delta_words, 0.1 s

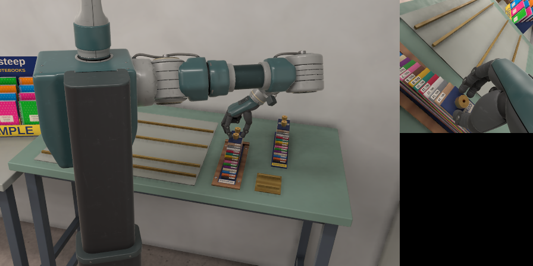R 158 687 1268, -1 100 1, -100 -1 1, 27, tips 15 26 125, 23 68 125, 6 69 125, -10 40 66, -21 39 60. Base. Camera 768, 2 48 88, 100 -4 0

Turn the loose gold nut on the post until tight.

R down 2 away 1 ccw 18 close 1t500501499i500500500m500500500r500500499l500500500 B500500500
